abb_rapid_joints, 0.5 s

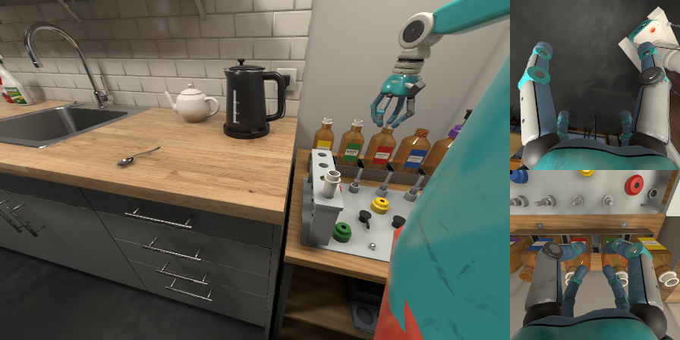R joints -45 90 23 82 98 -71 -6, 215 -723 236, 1 -1 -100, 96 -28 1, 37, tips 0 -25 123, 25 0 123, 0 25 123, -25 0 123. L joints 66 59 -59 89 -95 92 -48, 507 315 291, 0 0 -100, 0 -100 0, 126, tips 0 73 123, 73 0 123, 0 -73 123, -73 0 123. Torso joints 557. Base. Head -47 33. Camera 137 -65 411, 57 -61 -54, -73 -68 0
T_ROB_R: MoveAbsJ [-44.7,90.2,23.2,82.0,97.6,-71.1,-5.7], vmax, fine, tool0;
T_ROB_R: g_MoveTo 37.2;
T_ROB_R: Set_thumb [0.0,-25.2,123.0];
T_ROB_R: Set_index [25.1,0.0,122.7];
T_ROB_R: Set_middle [0.0,25.4,122.9];
T_ROB_R: Set_ring [-25.4,0.0,122.8];
T_ROB_L: MoveAbsJ [66.1,59.1,-59.1,89.0,-95.4,92.0,-48.1], vmax, fine, tool0;
T_ROB_L: g_MoveTo 126.1;
T_ROB_L: Set_thumb [0.0,72.7,123.1];
T_ROB_L: Set_index [72.8,0.0,123.1];
T_ROB_L: Set_middle [0.0,-72.8,123.1];
T_ROB_L: Set_ring [-72.8,0.0,123.1];
Set_torso [556.6];
Set_base [0.0,0.0,0.0];
Set_head [-47.1,33.0];

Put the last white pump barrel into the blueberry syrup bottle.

T_ROB_R: MoveAbsJ [-48.3,83.1,32.8,110.2,86.1,-77.7,18.5], vmax, fine, tool0;
T_ROB_R: g_MoveTo 40.8;
T_ROB_R: Set_thumb [0.0,-27.6,123.0];
T_ROB_R: Set_index [26.3,0.0,122.7];
T_ROB_R: Set_middle [0.0,27.6,123.0];
T_ROB_R: Set_ring [-27.6,0.0,122.8];
